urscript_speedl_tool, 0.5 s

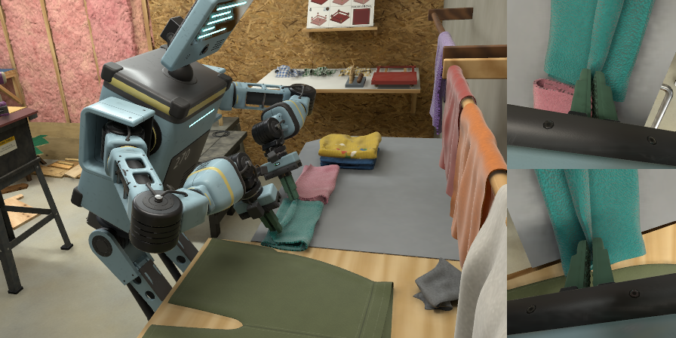R 17 632 1133, 45 89 10, 88 -41 -25, 5. L 78 631 1324, 32 89 -33, -87 41 26, 4. Base. Camera 1512, -3 38 93, 100 7 0

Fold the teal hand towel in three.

speedl(in_tool([-0.001, -0.005, 0.004, -0.01, 0.00, 0.00]), a=5) # right
rq_move(239) # right
speedl(in_tool([-0.001, 0.005, 0.005, 0.01, 0.00, 0.00]), a=5) # left
rq_move(241) # left
set_base([0.000, 0.000, 0.000])
